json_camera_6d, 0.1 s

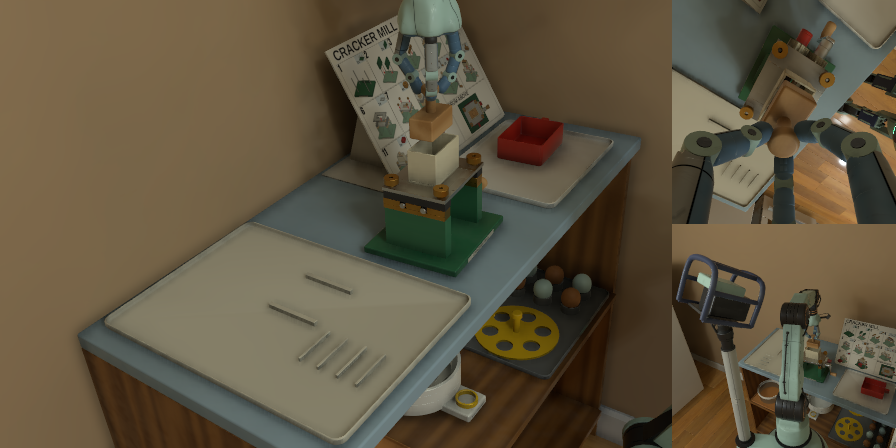R 144 -209 1170, 9 84 54, 84 23 -49, 21, tips 0 -20 146, 17 9 147, -15 9 146. Base. Camera 713, -9 -85 -52
{"arm": {"position": [0.144, -0.209, 1.170], "rotation": [0.536, -0.496, 0.683, 0.840, 0.231, -0.491], "gripper": 0.021, "thumb": [0.000, -0.020, 0.146], "index": [0.017, 0.009, 0.147], "middle": [-0.015, 0.009, 0.146]}, "base": [0.000, 0.000, 0.000]}

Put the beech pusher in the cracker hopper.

{"arm": {"position": [0.145, -0.205, 1.171], "rotation": [0.536, -0.495, 0.684, 0.839, 0.221, -0.497], "gripper": 0.007, "thumb": [0.000, -0.005, 0.139], "index": [-0.002, -0.004, 0.135], "middle": [0.002, -0.001, 0.136]}, "base": [0.000, 0.000, 0.000]}
